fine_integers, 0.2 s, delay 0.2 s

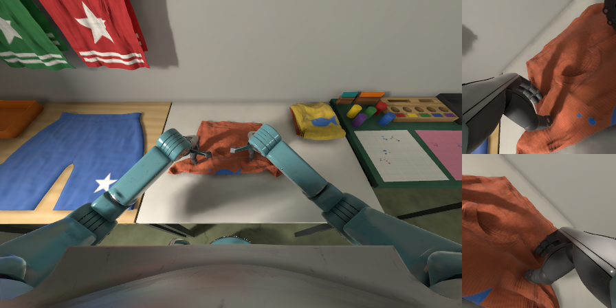R 493 -84 807, -6 1 -100, 100 -7 -6, 41, tips 15 19 124, 21 74 125, 4 75 125. L 474 143 807, -7 0 -100, -99 -7 7, 40, tips 15 -19 124, 21 -75 125, 4 -74 125. Base. Head 0 57. Camera 139 0 1346, 54 0 -84, 0 -100 0
49316,-8362,80750,-22610,-21111,645,4054,1548,1900,12434,2096,7438,12526,372,7469,12510,47434,14336,80726,22606,-21041,-813,4038,1540,-1911,12402,2079,-7458,12495,437,-7441,12535,0,0,0,-2,10003

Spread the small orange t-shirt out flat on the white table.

49256,-8349,80649,-22617,-21131,625,3910,1544,2106,12435,2094,7236,12527,371,7268,12507,47393,14347,80566,22611,-21056,-801,3904,1538,-2118,12403,2081,-7311,12493,436,-7236,12533,-4,-10,0,-30,10005
